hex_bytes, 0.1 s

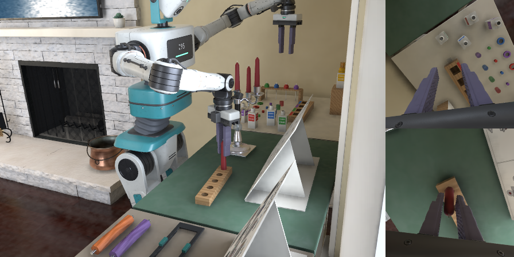R 89 548 1269, 0 100 0, 55 0 -83, 23. L 425 268 1769, 0 100 0, -64 0 77, 44. Base. Camera 1426, -2 34 94, 100 5 0

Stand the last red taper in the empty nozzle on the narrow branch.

800800800800800800E85800800800800800800A88800800800
